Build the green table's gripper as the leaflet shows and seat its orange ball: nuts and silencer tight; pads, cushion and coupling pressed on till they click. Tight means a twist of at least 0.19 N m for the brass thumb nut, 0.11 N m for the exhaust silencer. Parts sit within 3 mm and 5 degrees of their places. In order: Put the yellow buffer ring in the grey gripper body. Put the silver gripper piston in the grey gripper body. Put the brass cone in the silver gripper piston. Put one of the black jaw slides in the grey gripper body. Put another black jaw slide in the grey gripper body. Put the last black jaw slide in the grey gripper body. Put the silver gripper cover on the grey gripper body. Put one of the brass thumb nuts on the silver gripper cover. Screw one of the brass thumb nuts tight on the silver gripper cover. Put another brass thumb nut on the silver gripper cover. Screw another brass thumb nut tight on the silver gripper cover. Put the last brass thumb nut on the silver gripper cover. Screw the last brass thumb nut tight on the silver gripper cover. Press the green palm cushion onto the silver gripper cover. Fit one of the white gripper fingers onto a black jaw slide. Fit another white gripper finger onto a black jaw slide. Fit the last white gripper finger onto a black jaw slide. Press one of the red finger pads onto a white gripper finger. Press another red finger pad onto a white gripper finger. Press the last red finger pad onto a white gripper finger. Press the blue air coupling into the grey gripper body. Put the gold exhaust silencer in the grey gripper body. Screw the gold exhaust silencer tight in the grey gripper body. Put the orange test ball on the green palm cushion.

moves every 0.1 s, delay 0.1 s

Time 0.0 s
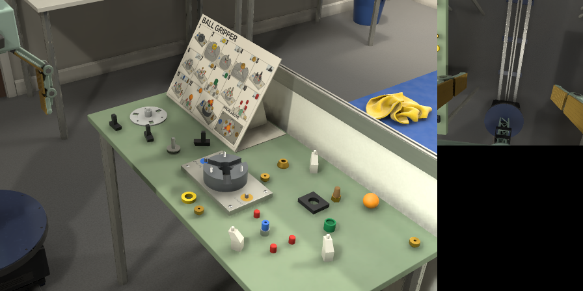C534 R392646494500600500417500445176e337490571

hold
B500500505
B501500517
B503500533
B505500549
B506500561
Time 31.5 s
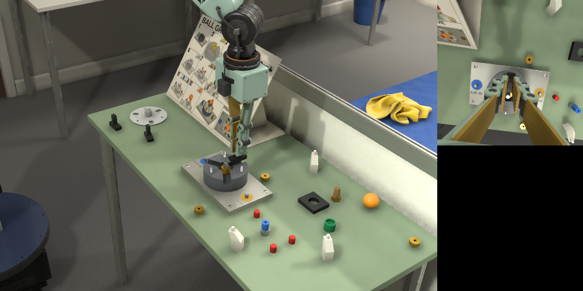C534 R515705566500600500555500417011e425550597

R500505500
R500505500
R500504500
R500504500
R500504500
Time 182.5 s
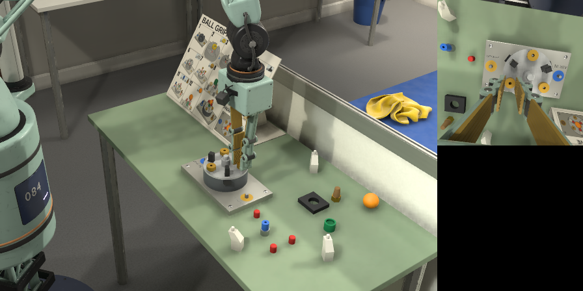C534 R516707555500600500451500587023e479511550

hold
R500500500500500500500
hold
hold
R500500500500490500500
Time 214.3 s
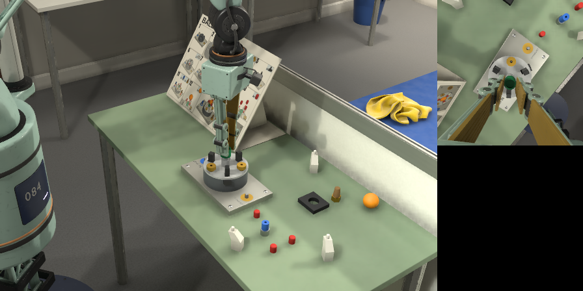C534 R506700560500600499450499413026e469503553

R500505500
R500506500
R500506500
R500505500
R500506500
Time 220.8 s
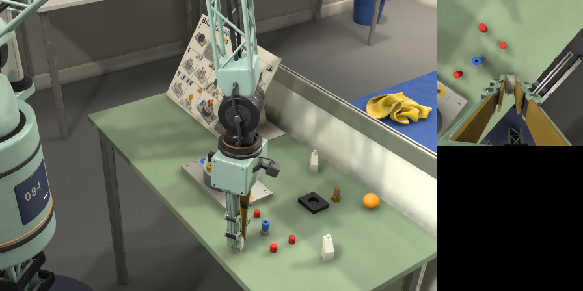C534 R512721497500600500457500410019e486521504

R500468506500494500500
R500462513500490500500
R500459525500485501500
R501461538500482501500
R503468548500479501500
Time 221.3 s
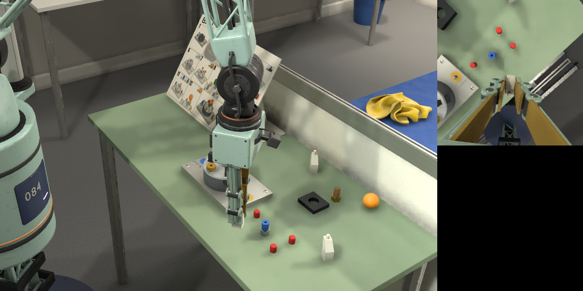C534 R512705503501600499471500404019e475508511

R503474553501476501500
R503480556501475501500
R503484558502475501500
R502487560502475501500
R502490560502475501500
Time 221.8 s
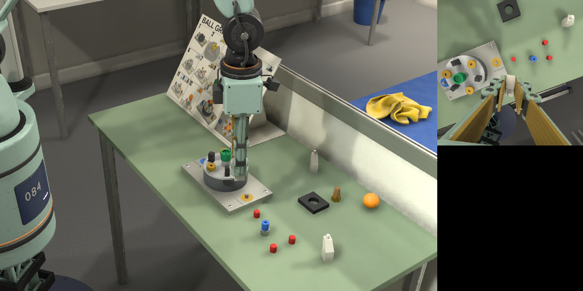C534 R513691530501600498512498401019e466498532

R503495560502477501500
R503501558502480501500
R502511550503483501500
R502519539503487500500
R501523523503493500500
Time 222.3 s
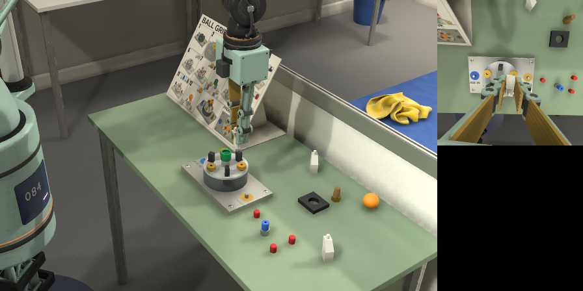C534 R514690560500600497549498413019e465499552

R500521511502497500500
R500512502
R500505500
hold
hold
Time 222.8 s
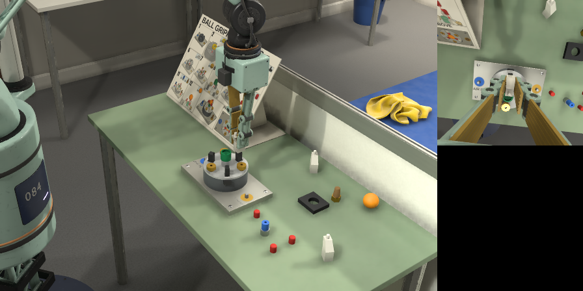C534 R515698566500600499555500417019e470504556

hold
R501502500
R501505500
R500506500
R500506500
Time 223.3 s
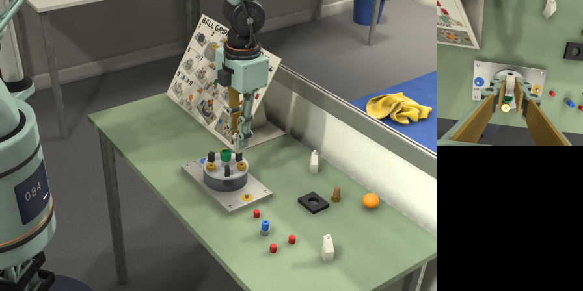C534 R515699566500600499555500417019e471505556

R500506500
R500506500
R500506500
R500505500
R500505500
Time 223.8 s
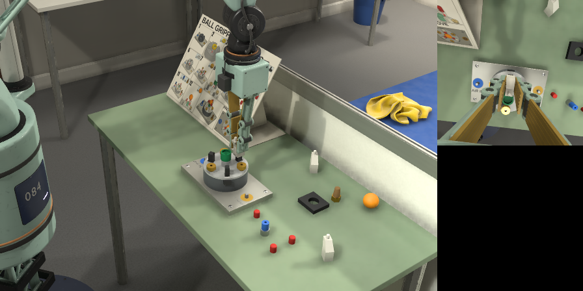C534 R515702566500600499555500417019e473507557

R500505500
R500506500
R500506500
R500506500
R500505500
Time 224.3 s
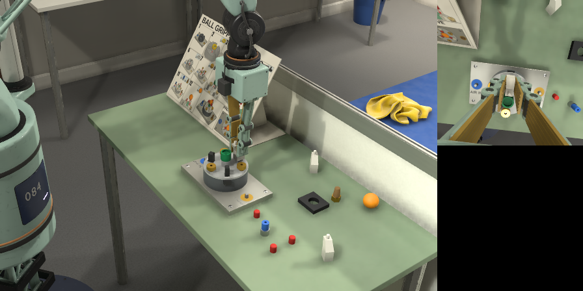C534 R515705566500600499555500417019e475509557

R500503500
hold
hold
R500500500
hold
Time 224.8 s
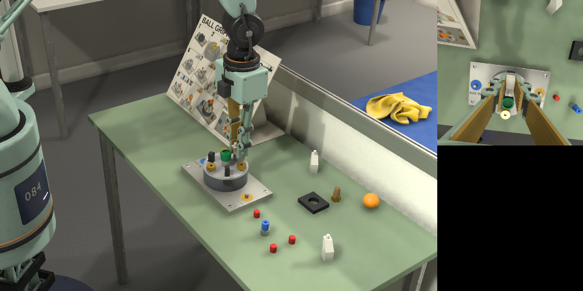C534 R515706566500600499555500417019e476510558

hold
hold
R500500500500500500510
R500500500500500500509
hold
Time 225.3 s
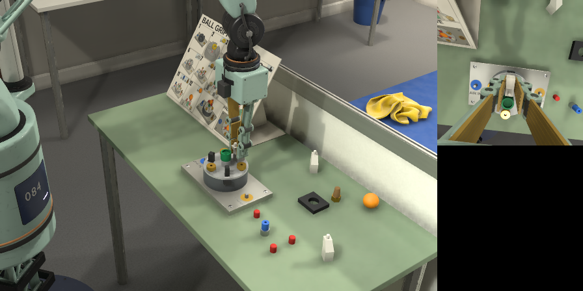C534 R515706566500600499555499417027e476510558

hold
hold
hold
R500492500
R500482500500499500508
R502472500
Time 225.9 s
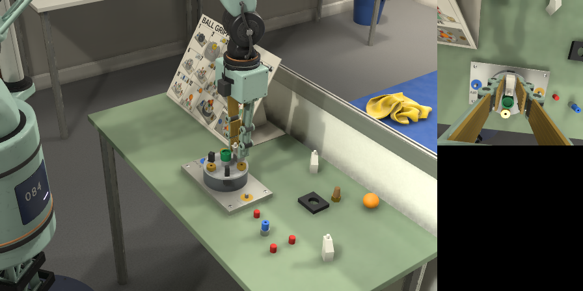C534 R515704566500600499555499417028e475509557

R508468502500497500500
R522474504500492501500
R537483507500485501500
R551496509500479501500
R556502510500474500500
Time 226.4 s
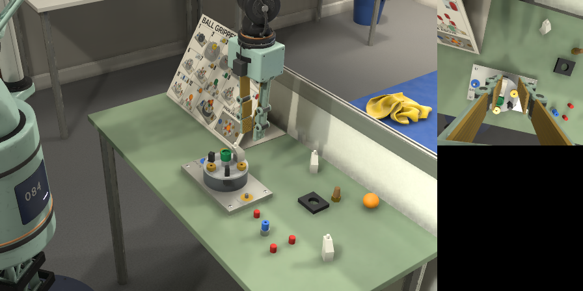C534 R526691568500600500568500427036e469503556

R559507510500470499500
R558511510500469499500
R557515511500470498500
R555519510501473498500
R545523508501478498500
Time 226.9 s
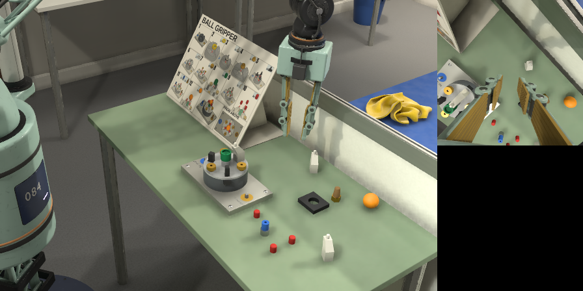C534 R556696573498600499596502471036e483517558

R534527506501484497500
R520526505501490496500
R510521502500495497500
R503512500
hold
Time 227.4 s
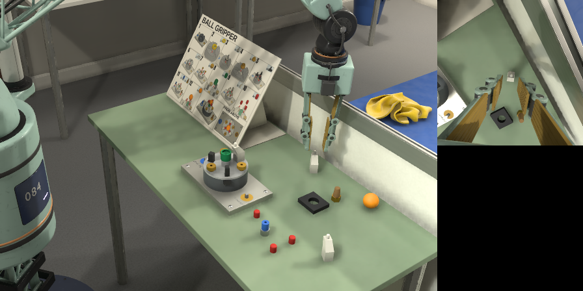C534 R568707575498600499600502493036e495532560

hold
hold
R500508501
R500517501500499499500
R500525500
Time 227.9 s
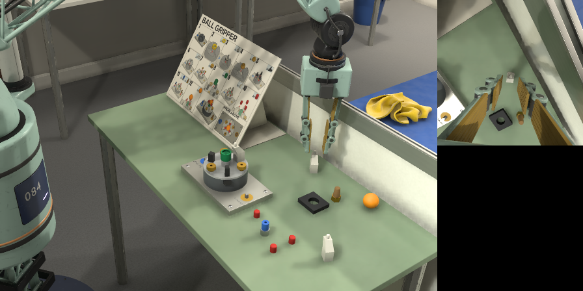C534 R568710576500600499600500493036e495533560

R500525500
R500522500
R500517500
R500509500
hold
